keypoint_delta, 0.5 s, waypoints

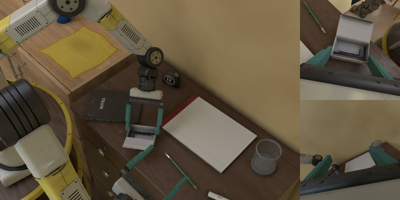R 19 893 538, 65 7 76, 70 32 -64, 110. L -53 1130 835, -12 76 -64, -98 0 18, 99. Camera 1165, -2 76 65, 100 2 0

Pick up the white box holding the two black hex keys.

R500500500 L500461500505500499493500500
